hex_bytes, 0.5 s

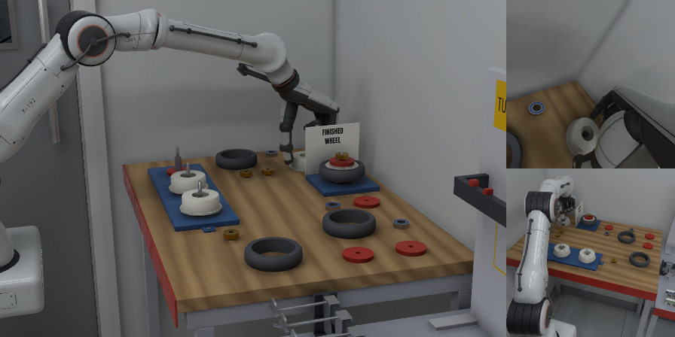R 118 553 1891, 0 100 -1, 80 1 60, 59, tips 21 11 177, 21 121 178, 9 62 105, -14 57 94, -30 56 85. Base. Camera 590, -1 30 95, 100 2 0

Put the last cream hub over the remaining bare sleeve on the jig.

7FC7FF85C8008008009398008288018007DF800800800800800800800800800800800800800
